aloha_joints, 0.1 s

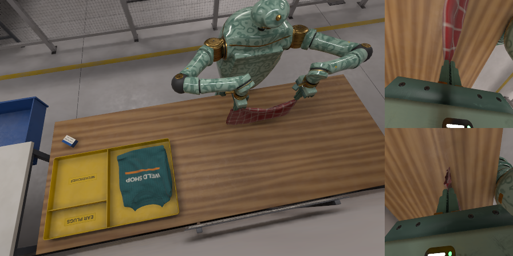R joints 109 48 -84 125 143 -119 29, 393 -182 242, 0 0 -100, -100 1 0, 2. L joints 111 46 -87 124 142 -116 27, 393 169 241, 0 -1 -100, -100 0 0, 2. Torso joints 289. Base. Camera 882 -489 1137, -42 5 -91, 18 98 -3
[1.945, 0.805, -1.521, 2.169, 2.479, -2.021, 0.477, 0.02, 1.902, 0.842, -1.468, 2.180, 2.499, -2.081, 0.498, 0.02, 0.289, 0.000, 0.000, 0.000]

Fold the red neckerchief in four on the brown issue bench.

[1.937, 0.807, -1.522, 2.182, 2.469, -2.014, 0.483, 0.05, 1.894, 0.848, -1.469, 2.194, 2.488, -2.074, 0.502, 0.05, 0.289, 0.000, 0.000, 0.000]
